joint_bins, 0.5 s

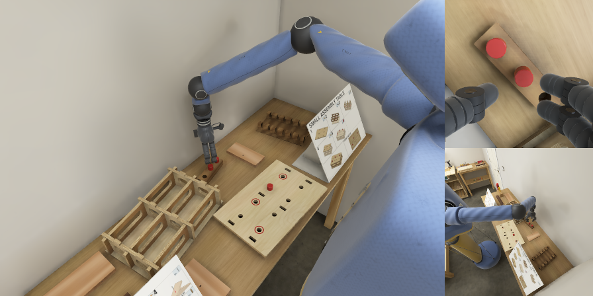R joints 94 24 -119 79 -64 11 -6, 866 -169 108, -5 2 -100, -88 47 6, 42, tips 0 -33 176, 15 31 178, -15 31 178. Torso joints 854. Base. Camera 45 472 1083, 56 -49 -67, -70 -72 -5

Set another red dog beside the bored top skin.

116 126 127 120 136 123 125 70 128 128 128 128 128 128 128 128 128 128 128 128 128
